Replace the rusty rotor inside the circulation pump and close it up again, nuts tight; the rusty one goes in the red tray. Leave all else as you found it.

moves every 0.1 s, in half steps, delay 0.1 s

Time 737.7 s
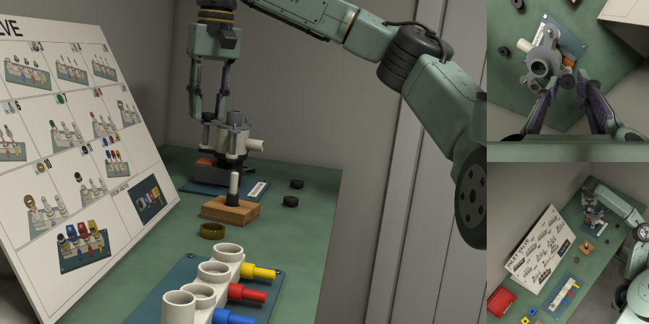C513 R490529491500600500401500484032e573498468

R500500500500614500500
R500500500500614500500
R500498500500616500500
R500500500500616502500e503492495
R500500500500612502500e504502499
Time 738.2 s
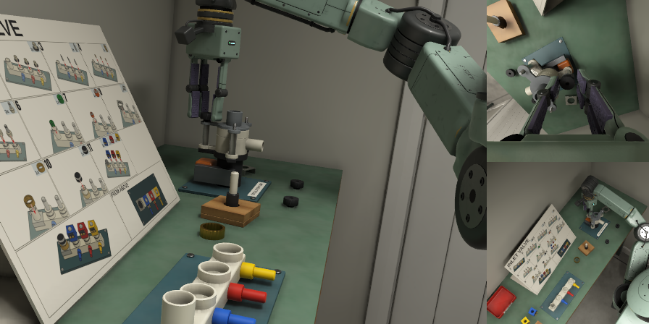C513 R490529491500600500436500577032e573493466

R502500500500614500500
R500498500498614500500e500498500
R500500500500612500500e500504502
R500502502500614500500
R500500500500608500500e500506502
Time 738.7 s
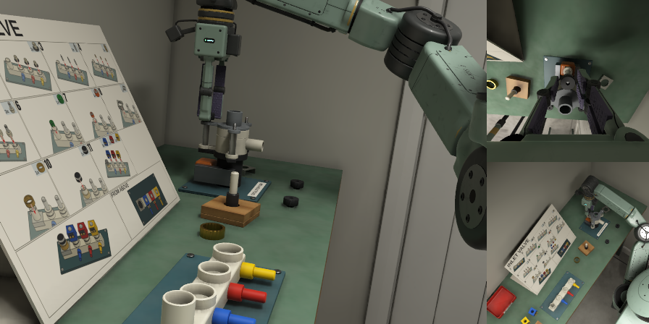C513 R490529491500600500534500594032e573492466

R500498500500568502500
R500502500500526500500
R500500500500504500500
hold
R500500500500492500489
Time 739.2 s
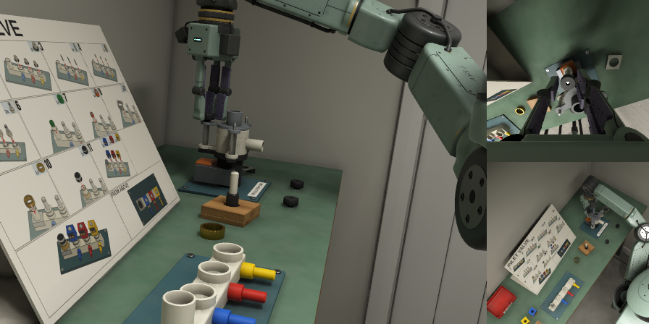C513 R490529491500600500561500580032e573493466

R500500500500454500500
R500500500500412500500
R500500500500392500500
R500500500500388500500
R500500500500386500500
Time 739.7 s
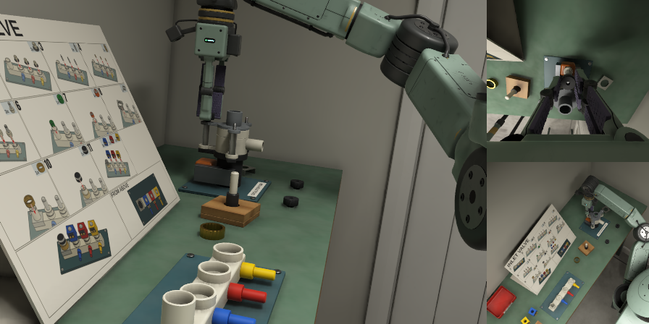C513 R490529491500600500491500600025e573497468

R500500500500386500496
R500500502502386500500
R500500502502386500500e500500500
R500500502500386500500
R498500502500388500500
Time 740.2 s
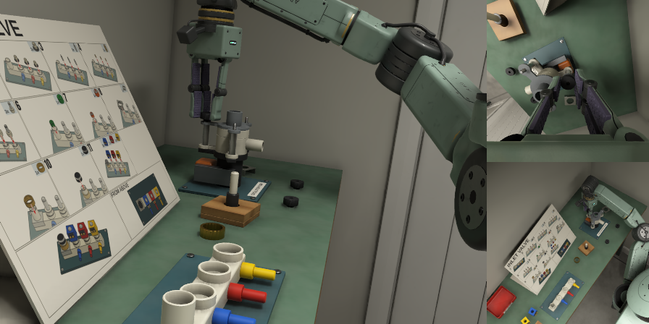C513 R490529491500600500409500542024e572500469

R498500502500388500500e500502500
R498500502500388500500e503486495
R498500502500388500500
R498500502502386500500
R498500500502386502500
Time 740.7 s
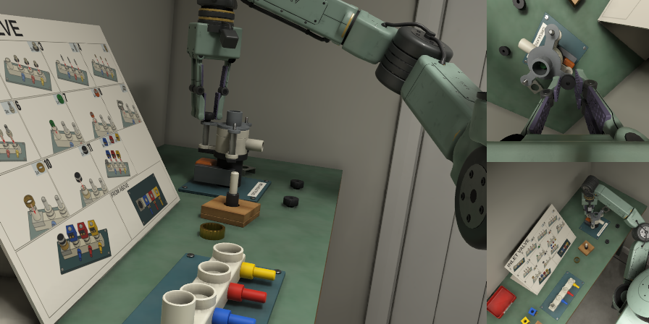C513 R490529491500600500417500445024e572500469

R498500500500400502510
R498500500500480500507
R498500500500562500500
R500500500500604500500
R500500502500612500500
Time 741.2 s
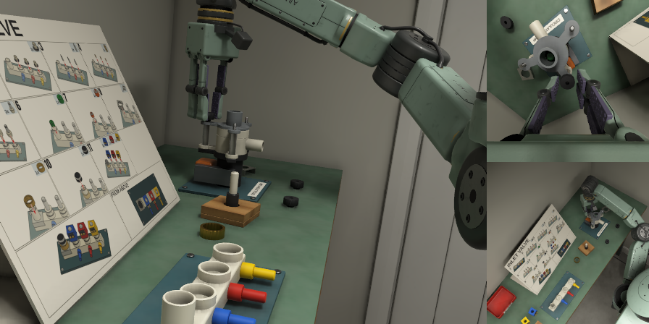C513 R490529491500600500416500445032e571500469

R500500500500614502500
R500500500500614502500
R500500500500614500500
R500500500498616500500e505474489
R500500498500614500500
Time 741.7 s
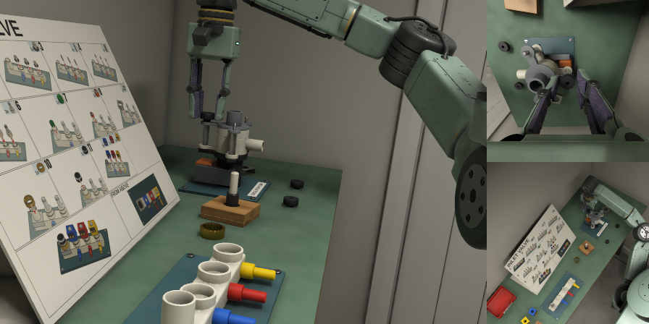C513 R490529491500600500410500545032e573495467

R502500500500614500500
R500500500500612502500
R500500502500614502500e502504502
R500500500500612500500
R498500500498612500500e498502500
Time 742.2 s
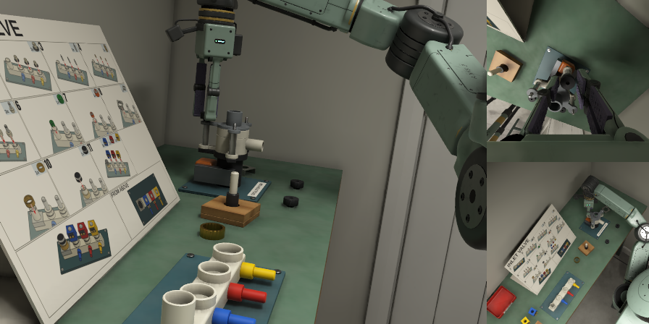C513 R490529491500600500493500600032e573493466

R500498500500612500500e500500500
R502500500500600500490
R500502500500522500500
R500500500500440500500
R500500500500394500500
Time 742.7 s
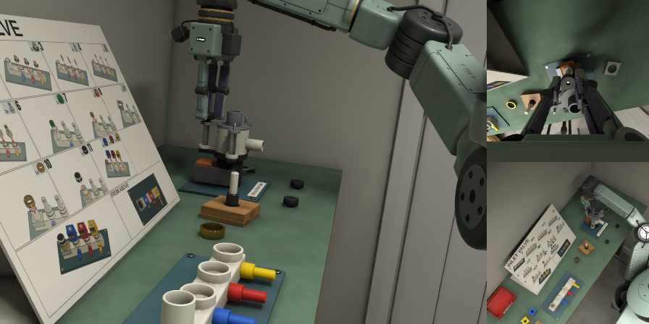C513 R490529491500600500533500594025e573493466

R500500500500384500500
R500500502500386500496
R500500502500386500500
R500500502500386500500
R498500502500386500500
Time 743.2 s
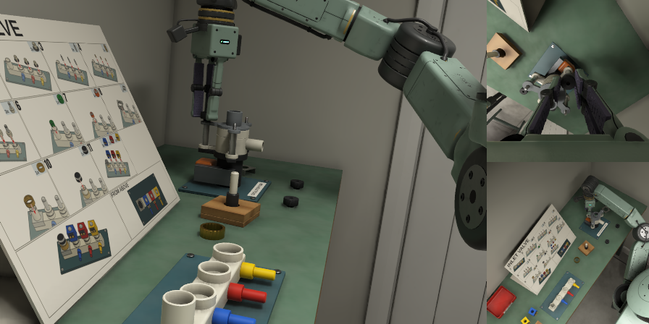C513 R490529491500600500435500576024e572499468

R498500502500386500500
R498500502500388500500e502496498
R498500502500388500500
R498500502500386500500
R498500502500386500500e504498497
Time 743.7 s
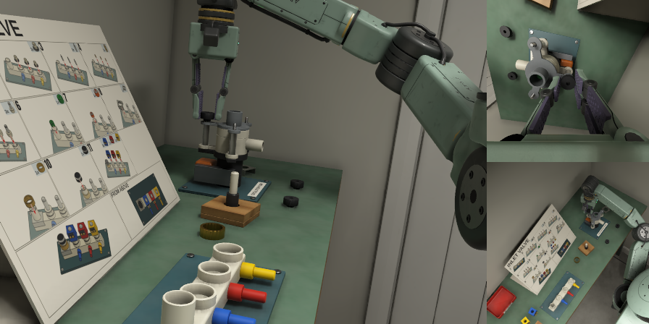C513 R490529491500600500402500482024e572500469

R498500500500386502500e504492497
R498500500500384502500
R498500500500400500510
R498500500500478500507
R498500500500560502500
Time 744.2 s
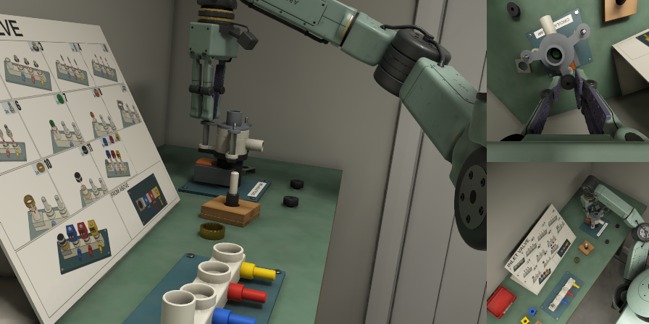C513 R490529491500600500442500419028e571501469

R500500500500604502500
R500500500500616500500
R500500500500614500500e505476491
R500500500500614500500
R500498500500612500500
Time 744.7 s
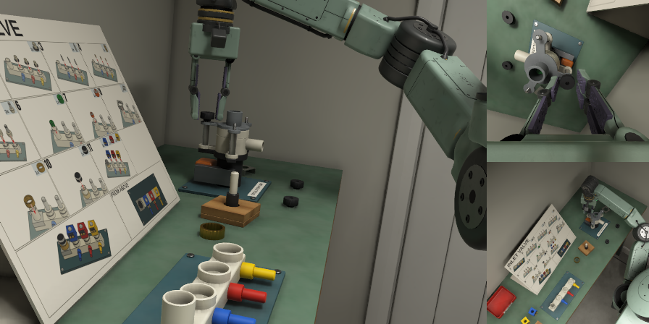C513 R490529491500600500400500506032e573496467

R500500500500612500500
R500500500500614502500
R500500500500614502500e504498499
R500498500500614500500
R500502500498614500500e500496498
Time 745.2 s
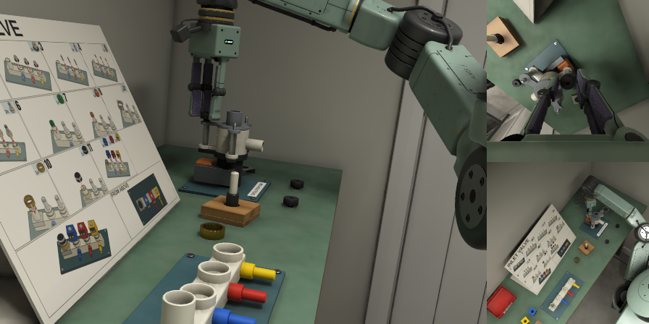C513 R490529491500600500453500588032e573493466

R500500500500616500500e500502500
R502500500500612500500
R500500500500612500500e500504502
R500500500500598500490e501510504
R500502500500520500500
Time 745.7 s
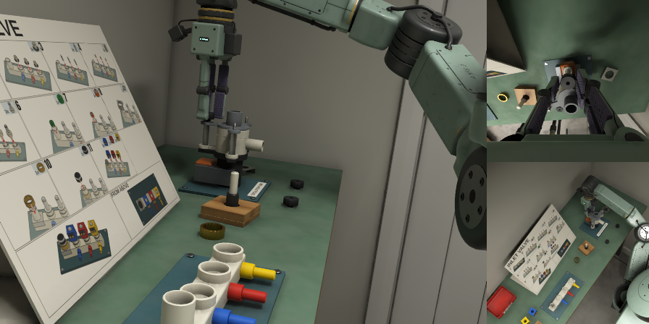C513 R490529491500600500549500587031e573493466

R500500500500438500500
R500498500500396500500
R500498500500388500500
R500498500500386500500
R500498500500384500496
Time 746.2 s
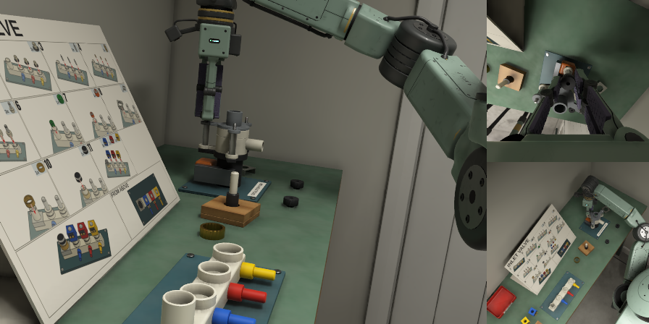C513 R490529491500600500471500596025e572498468

R500498502500386500500
R500498502500386500500e496506503
R500498502500386500500e502494498
R498498502500386500500
R498498502500388500500
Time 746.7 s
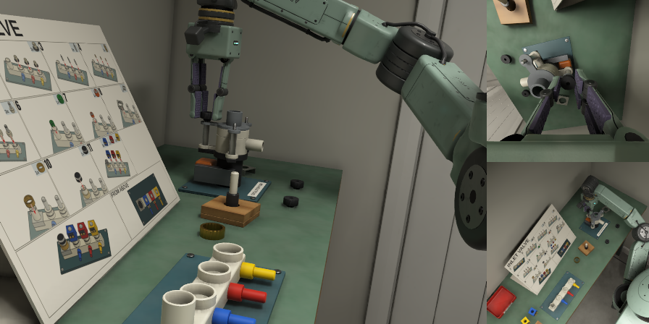C513 R490529491500600500403500523024e572500469

R498498500500388500500e500496498
R498498500500386500500e503490495
R498498500500388500500
R498498500500388500500
R498500500500392502500
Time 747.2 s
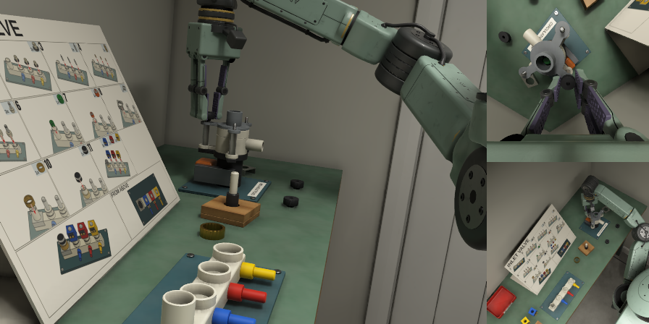C513 R490529491500600500430500428024e571501469

R498500500500432502500
hold
R498500500500496500500
hold
hold
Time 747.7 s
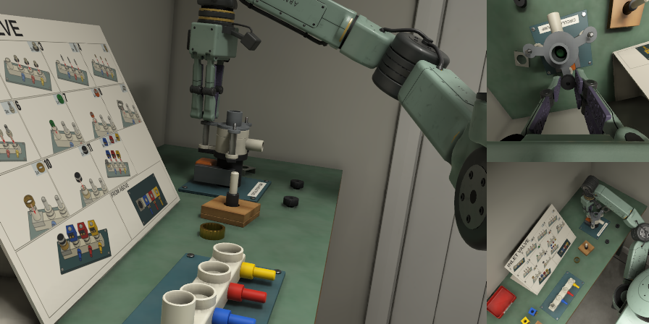C513 R490529491500600500455500411024e571502470

R498500500500548500510
R498500500500594500507
R498500500500614502500
R500500500500612502500
R502498500500616500500
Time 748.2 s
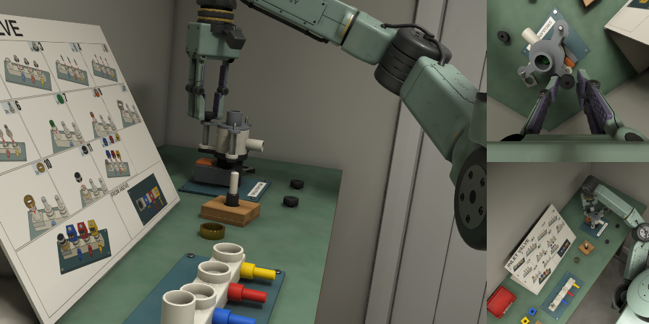C513 R490529491499600500406500465032e572499469

R500500500500612500500
R500500500500612500500
R500500500500614500500e507474489
R500500500498612502500
R500500500500614502500
